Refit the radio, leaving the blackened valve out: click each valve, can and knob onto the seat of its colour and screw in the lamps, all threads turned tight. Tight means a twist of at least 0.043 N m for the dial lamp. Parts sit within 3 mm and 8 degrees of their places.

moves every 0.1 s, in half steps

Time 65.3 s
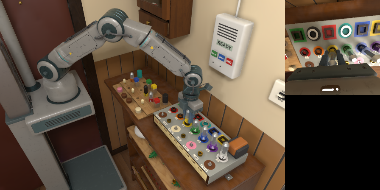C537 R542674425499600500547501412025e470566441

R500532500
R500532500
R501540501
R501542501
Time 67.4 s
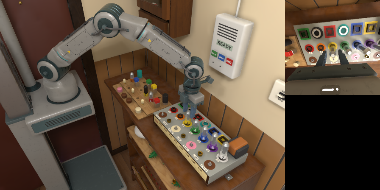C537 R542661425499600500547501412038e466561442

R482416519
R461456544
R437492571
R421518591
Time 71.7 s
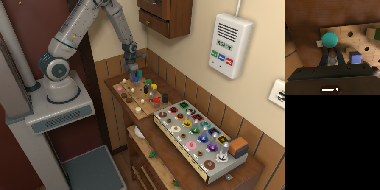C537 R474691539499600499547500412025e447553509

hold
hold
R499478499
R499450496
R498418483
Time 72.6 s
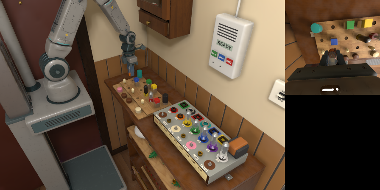C537 R474671524500600500547500412025e438538493

R549494382
R563496383
R570496387
R576496390
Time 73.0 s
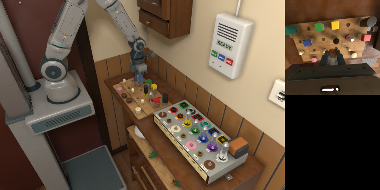C537 R489670497499600500547501412025e443537479

R579496393
R580496395
R583494395
R583494395
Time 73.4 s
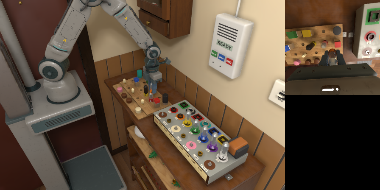C537 R504669477499600500547501412025e450541466

R581494396
R581496396
R581498396
R581502396
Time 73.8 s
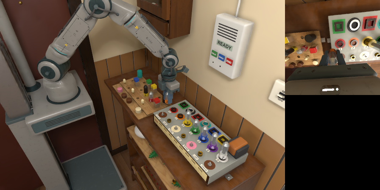C537 R524668451499600500547501412025e458548455

R577506403
R559510425
R538514452
R517510480
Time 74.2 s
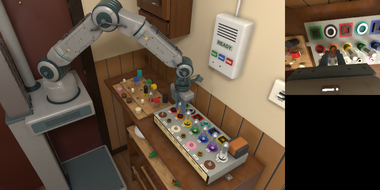C537 R535671437499600500547501412025e465558446

R506504495
R500500500
hold
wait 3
R499498501
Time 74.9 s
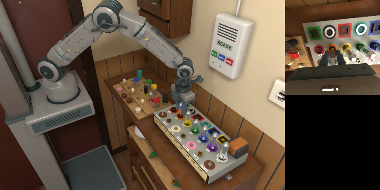C537 R535671437499600500547500412025e466559446

hold
hold
hold
R500512500
R500524500
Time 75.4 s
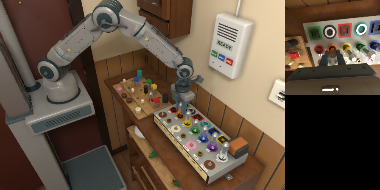C537 R535671437499600500547500412025e466559446

R501530501
R500532500
R500532500
R501538501
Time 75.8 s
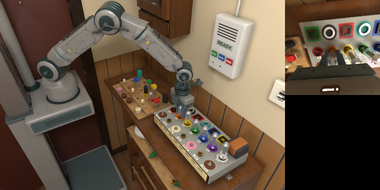C537 R535675437500600500547500412025e468561446

R501540501
hold
hold
R499526501
R499512501
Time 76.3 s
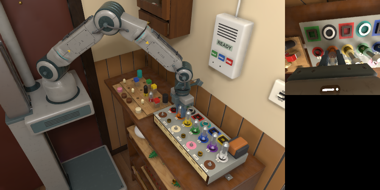C537 R535675437500600500547500412025e468561446

R499502501
R499496501
R499494501
hold
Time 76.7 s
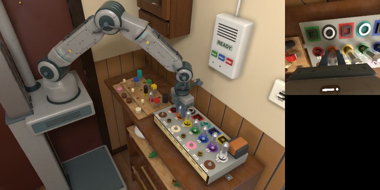C537 R535675437500600500547500412025e467561446

hold
R499494501501500501513
hold
R500496500
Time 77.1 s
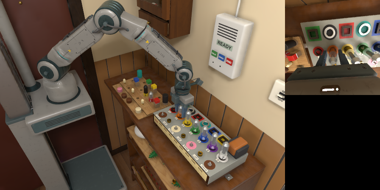C537 R535675437500600500547501412038e467560446

hold
R500490500
R499466501
R497434500
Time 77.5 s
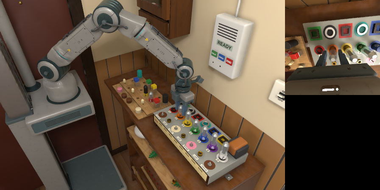C537 R535670437499600501547501412038e466559446

R497404500e462456502
R484404509e454450506
R461436525e454448515
R439484542e458454522
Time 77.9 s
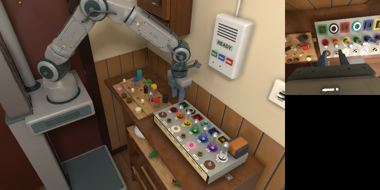C537 R530653441500600500547501412038e457548448

R421530556e463464525
R413556568e475474529
R416558580e483480535
R429548594e490486542
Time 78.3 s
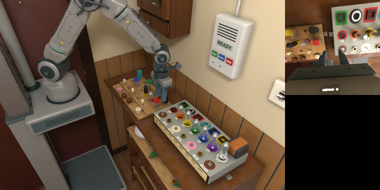C537 R512664456499600500547501412038e451542454

R444534608
R458524617
R469522620
R480528600
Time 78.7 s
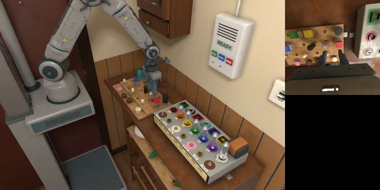C537 R503670481499600500547500412038e450541466

R489536559
R495532524
R500516506500500500500
hold
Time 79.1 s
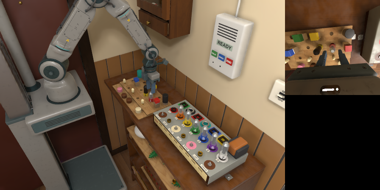C537 R502675486499600500547500412038e453544472

hold
hold
hold
R500522500
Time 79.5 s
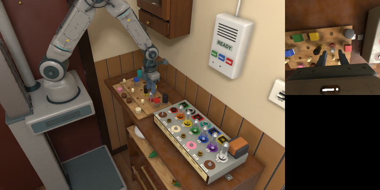C537 R502675486499600500547500412038e453544472

R500546500
R500558500
R501558499
R500550500
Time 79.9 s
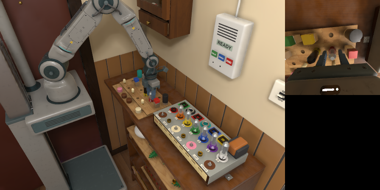C537 R502687486499600500547500412038e460550473

R500538500
R500520500
hold
hold
R500500500500500500462
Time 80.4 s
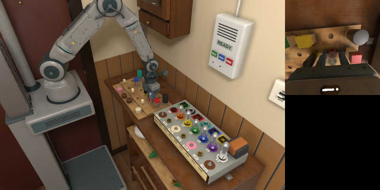C537 R502691486499600500547500412038e463554474

hold
hold
hold
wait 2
R500480500
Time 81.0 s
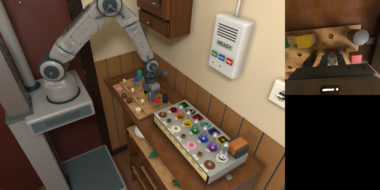C537 R502691486499600500547500412025e463554474

R500458497
R509428486
R521412470
R539420442
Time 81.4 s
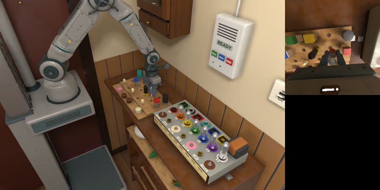C537 R505677483499600500547500412025e456546470

R555442420
R567466407
R570482404
R570494404
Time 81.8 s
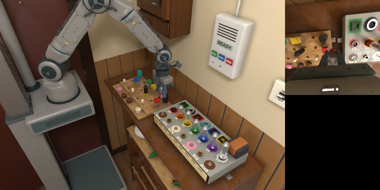C537 R518668464499600500547501412025e457547459

R566502410
R548510431
R527516459
R512510484
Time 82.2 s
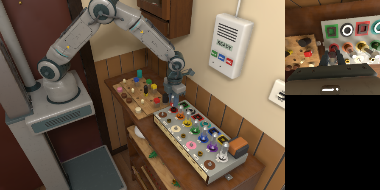C537 R528670450499600500547501412025e462553451

hold
hold
R500500500
R500502500
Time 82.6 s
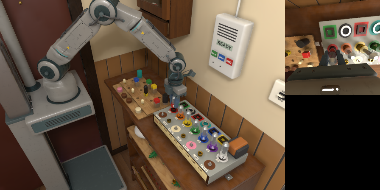C537 R529671449499600500547500412025e463554451

R500512500
R500522500
R500528500
R500530500
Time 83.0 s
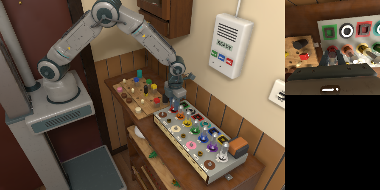C537 R529675449499600500547501412025e464556451

R500530500
R500536500
R500538500
hold
hold
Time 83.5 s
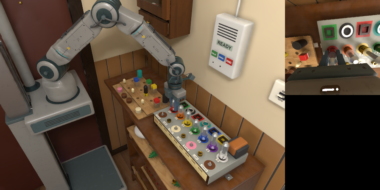C537 R529675449500600500547500412025e465557451

R500524500
R500512500
R500502500
R500496500
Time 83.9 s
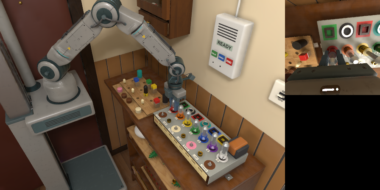C537 R529675449500600500547500412025e465556451

R500494500
hold
hold
R500494500501500501513
hold
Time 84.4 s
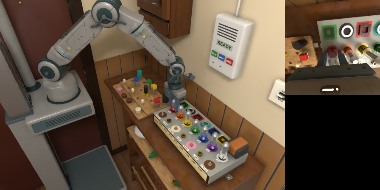C537 R529675449500600500547501412038e464556451

hold
hold
R499490501
R499466501
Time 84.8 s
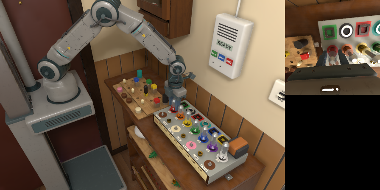C537 R529674449499600501547501412038e464555451

R496432501500500497500
R491398502503500494500
R474400510505500490500
R450432519508500485500
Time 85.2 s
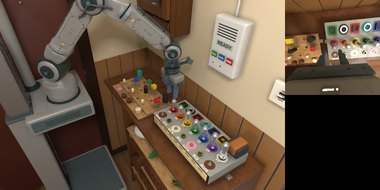C537 R527655450503600502547501412038e453544451

R439474542511500482497
R441508578511498482500
R454530607509500481500
R467540622509500481500
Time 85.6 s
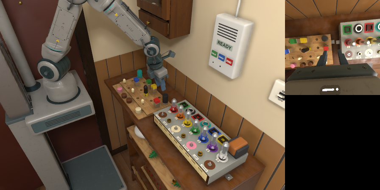C537 R515655465518598510548500412035e441535455

R477542626511500482500
R483544627511500482500
R486550624511500482500
R485558620511500482500
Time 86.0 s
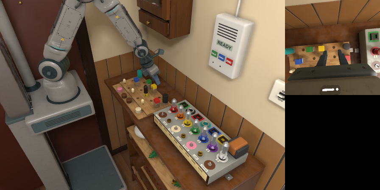C537 R510665492531594517548500412035e444537465

R489560594511500482500
R494552559508500485500
R497536527505500490500
R500516508
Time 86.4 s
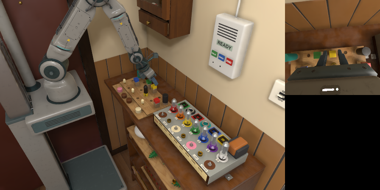C537 R508676507541589522547500412035e452543474

hold
hold
hold
R500500500
R500504500
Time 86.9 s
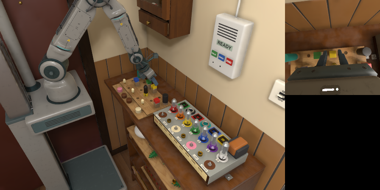C537 R509676507541589522547500412035e453544474

R500524500
R500542500
R500546500
R500536500
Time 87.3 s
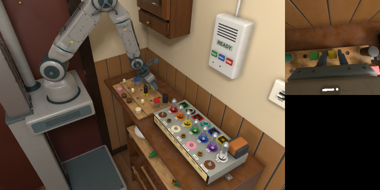C537 R509684507541589522547500412035e458549475

R500520500
R500508500
hold
R500500500500498500465
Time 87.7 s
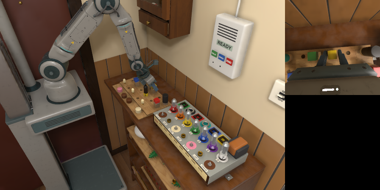C537 R509686507541589522548500412034e460551475

hold
hold
hold
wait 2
R499476499
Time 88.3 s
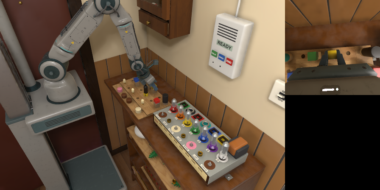C537 R509686507540589522548500412025e461551475

R502450496
R514424474
R531414448
R550426419
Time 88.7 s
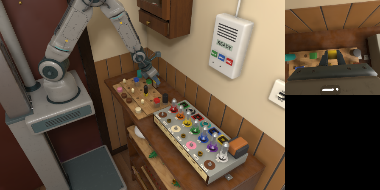C537 R513670499541589522548500412025e451542468

R563448400
R569466391
R570476387
R570482387500502500500
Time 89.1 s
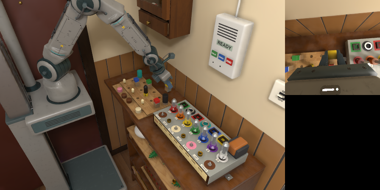C537 R528662476540589523548500412025e449543447

R570486387
R570488387
R570488384
R572488386
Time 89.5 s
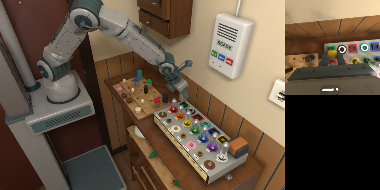C537 R544660451540589523548501412025e451551430

R572488389
R570490387
R570490387
R570490387
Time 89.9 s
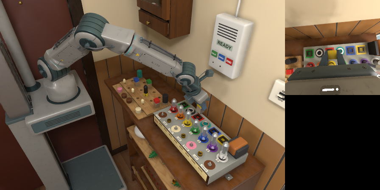C537 R559658427540589523548501412025e456563418

R572494389
R569500391
R566508400
R549518423
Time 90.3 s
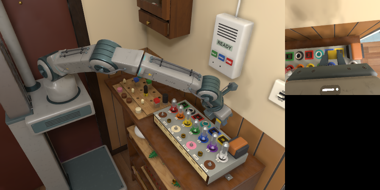C537 R573659404540589523548501412025e465583413

R532526452
R518518475
hold
hold
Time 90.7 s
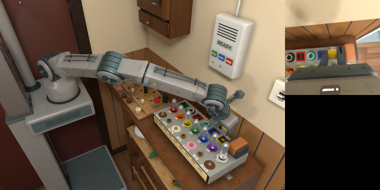C537 R576662400541589523548501412025e470594413

hold
R499518499
R500534500
R500534500
